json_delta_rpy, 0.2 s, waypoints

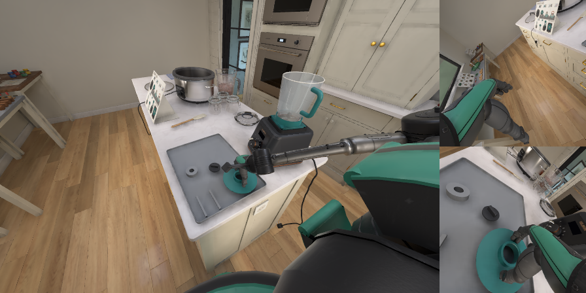R 371 -317 35, 0 -1 -100, 94 -34 1, 72, tips 15 3 124, 23 90 125, 6 91 125, -10 40 66, -21 39 59. L 410 406 375, 0 0 -100, -100 0 0, 96, tips 15 12 123, 21 -106 124, 4 -106 125, -13 -107 122, -28 -104 102. Base. Head -30 40. Camera 82 -42 533, 65 -38 -65, -50 -87 1

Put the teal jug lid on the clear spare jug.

{"right": {"position": {"x": 0.1, "y": 0.0, "z": 0.1}, "grip": 0.61, "thumb": {"thumb_x": 0.0, "thumb_y": 9.0, "thumb_z": 0.0}, "index": {"index_x": 0.0, "index_y": -10.0, "index_z": 0.0}, "middle": {"middle_x": 0.0, "middle_y": -9.0, "middle_z": 0.0}, "ring": {"ring_x": -0.1, "ring_y": 0.1, "ring_z": -0.3}, "little": {"little_x": 0.0, "little_y": 0.0, "little_z": 0.1}}, "left": {"position": {"x": 0.2, "y": 0.0, "z": -0.1}}, "base": {"forward": 0.0, "left": 0.1, "turn_left": 0.0}}
